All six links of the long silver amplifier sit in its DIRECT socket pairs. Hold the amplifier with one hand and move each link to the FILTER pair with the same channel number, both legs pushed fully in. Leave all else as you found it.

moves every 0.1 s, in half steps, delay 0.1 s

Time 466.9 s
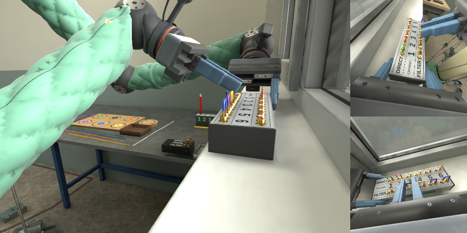C515 R527511335579551466460500408016e413543268 L538523353468557424408500539075e449515458

hold
R498506498
hold
hold
R498504498500500500510
R498504498500500500506
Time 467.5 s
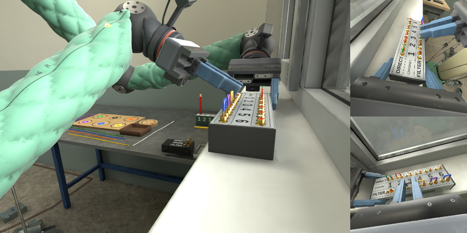C515 R527512335579551466460500408016e412544268 L538523353468557424408500539075e449515458

hold
hold
hold
hold
R500486498
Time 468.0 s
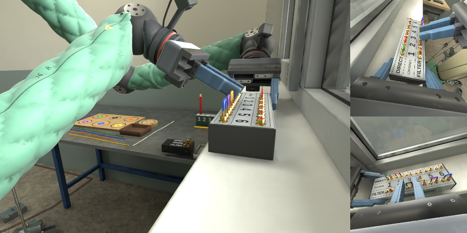C515 R527513335579551466461500408022e412544267 L538523353468557424408500539075e449515458

R506468494500498500500
R520464503
R537478520e547478521
R542494527500500498500e553474513
R539504517e542480503
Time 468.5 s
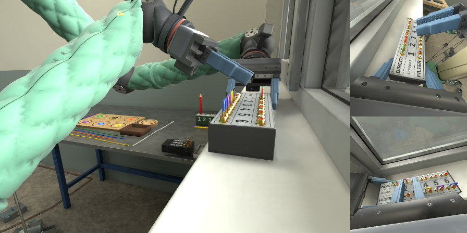C515 R533508337579551467461500408022e418541270 L538523353468557424408500539075e449515458

R528512504500500498500e522490501
R518516495e508496501
R510518493
R504516496
R502510498
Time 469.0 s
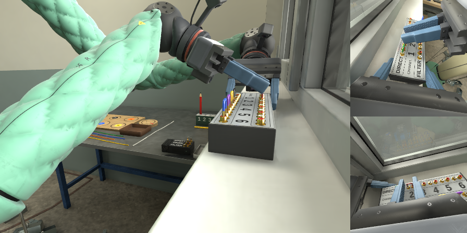C515 R539512338580550466461500408022e423539269 L538523353468557424408500539075e449515458

R500504498
hold
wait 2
R498496498500500500478
hold
hold
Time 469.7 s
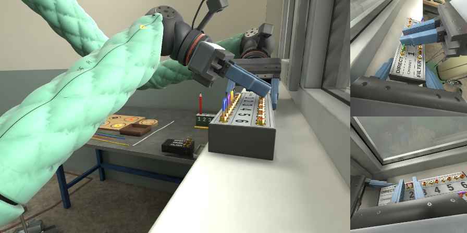C515 R540514338580550466461500408022e422539269 L538523353468557424408500539075e449515458

R496498500
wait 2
R496494500
R496488500
R496480500
R496470500
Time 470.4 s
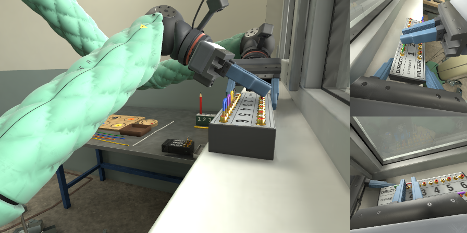C515 R540514338579551466461500408016e422539269 L538523353468557424408500539075e449515458

R492468501
R484480505
R471492510
R455498517
R453502517
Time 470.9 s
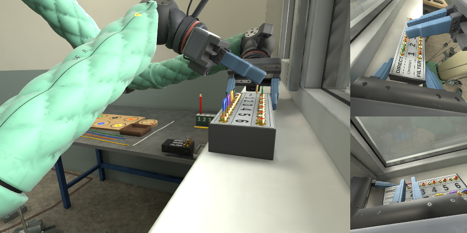C515 R537508339580550467461500408016e423539270 L538523353468557424408500539075e449515458

R467504510
R484504503
R494502500
R496498500
hold
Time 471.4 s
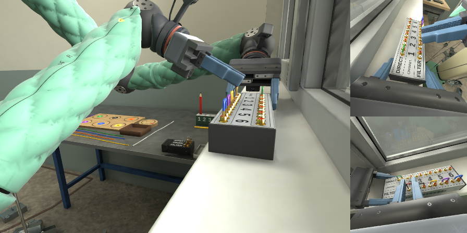C515 R530510342580550466461500408016e419541271 L538523353468557424408500539075e449515458

hold
R498500500
R498504500
R498506498
R498508498
R498512498
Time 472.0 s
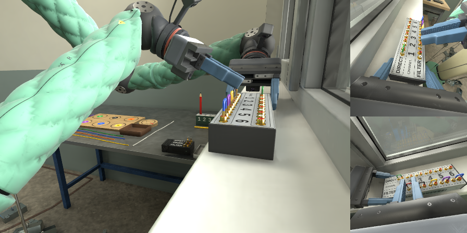C515 R530511342580550466461500408016e419541270 L538523353468557424408500539075e449515458

R498514500
hold
hold
hold
R498504498500500500510
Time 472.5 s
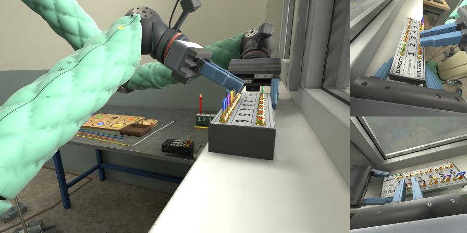C515 R530512342580550466461500408016e418541270 L538523353468557424408500539075e449515458

R498504498500500500506
hold
hold
R500486498
R504468496
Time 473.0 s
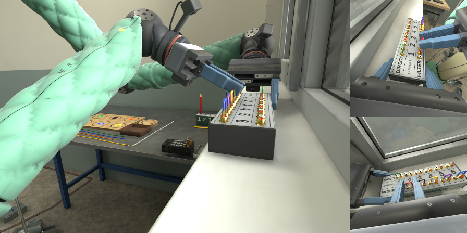C515 R530513342580550466461500408022e418541270 L538523353468557424408500539075e449515458

R518464503e540480507
R537478520e551472513
R544494527498500498500e545474521
R537504516
R528512504
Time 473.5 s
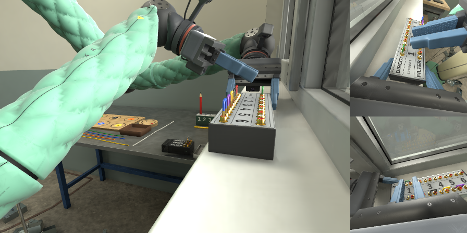C515 R538509346580549466461499408022e427537272 L538523353468557424408500539075e449515458

R518516495
R510518493
R504516494
R500510498
hold
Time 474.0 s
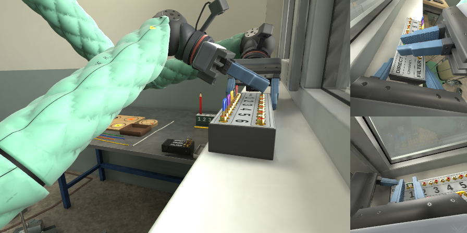C515 R543513345580548466461500408022e428536272 L538523353468557424408500539075e449515458

hold
R498498498
hold
R498498498500500498478
hold
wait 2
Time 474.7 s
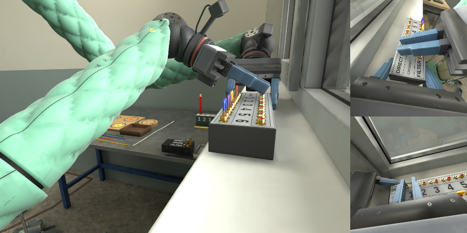C515 R543514345581548466461500408017e428536271 L538523353468557424408500539075e449515458

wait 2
R498492500
R498486500
R498478500
R498468500
R492468501
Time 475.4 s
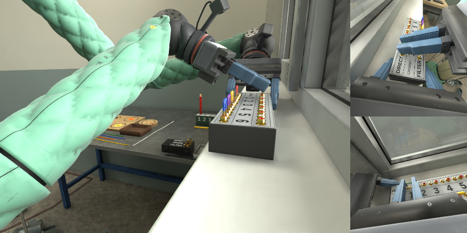C515 R543512345580548466461500408016e428536272 L538523353468557424408500539075e449515458

R484480505
R471490510e506498500
R455498515e502500496
R453502515
R467504510
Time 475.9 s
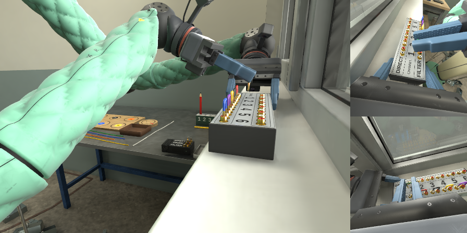C515 R536509348581548466461500408016e429536271 L538523353468557424408500539075e449515458

R484504505
R492502501
hold
R498498498
hold
hold
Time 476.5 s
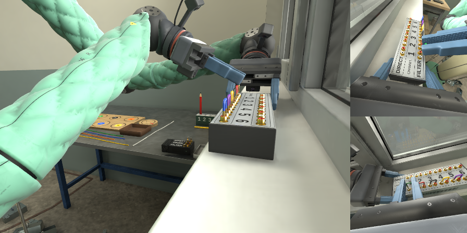C515 R533510349581548466461500408016e427537272 L538523353468557424408500539075e449515458

R498498498
R498502498
R498506498
R498508498
R498510498
R498512498
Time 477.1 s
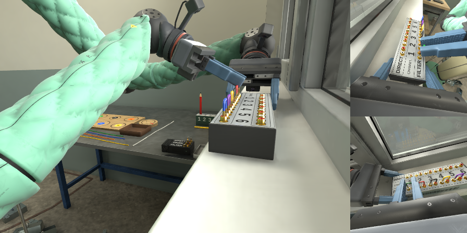C515 R533511349581548466461500408016e426537271 L538523353468557424408500539075e449515458

R498510498
hold
hold
R498504500500500502510
R498502498500500502506
R498502498
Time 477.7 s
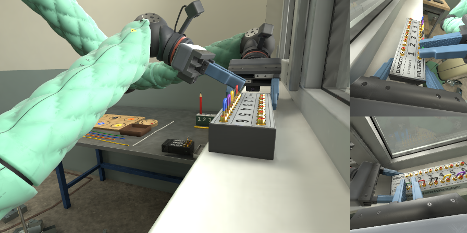C515 R533513349581547466461500408016e426537271 L538523353468557424408500539075e449515458

hold
R496494500
R496478500
R498466498
R498468498495500488500
